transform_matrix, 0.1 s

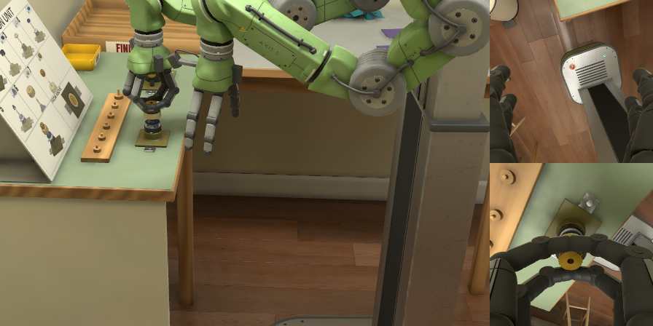R 480 -118 75, -1 0 -100, -86 -50 0, 0, tips 18 -5 130, 18 3 130, -18 4 131, -18 -4 131. L 344 118 147, 4 -8 -100, -34 -94 6, 126, tips 18 74 147, 18 -74 147, -18 -74 147, -18 74 147. Base. Camera 329 1454 795, -3 -88 -48, -100 2 2
right matrix: 0.504 -0.864 -0.005 0.480 -0.864 -0.504 0.000 -0.118 -0.003 0.005 -1.000 0.075; gripper: 0.000; thumb: 0.018 -0.005 0.130; index: 0.018 0.003 0.130; middle: -0.018 0.004 0.131; ring: -0.018 -0.004 0.131
left matrix: 0.939 -0.343 0.037 0.344 -0.339 -0.937 -0.081 0.118 0.063 0.063 -0.996 0.147; gripper: 0.126; thumb: 0.018 0.074 0.147; index: 0.018 -0.074 0.147; middle: -0.018 -0.074 0.147; ring: -0.018 0.074 0.147
base: 0.000 0.000 0.000

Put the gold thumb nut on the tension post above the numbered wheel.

right matrix: 0.503 -0.864 -0.005 0.479 -0.864 -0.503 0.000 -0.119 -0.003 0.005 -1.000 0.073; thumb: 0.018 0.007 0.122; index: 0.018 -0.015 0.117; middle: -0.018 -0.015 0.117; ring: -0.018 0.015 0.117
left matrix: 0.939 -0.343 0.037 0.344 -0.339 -0.937 -0.081 0.118 0.062 0.063 -0.996 0.147
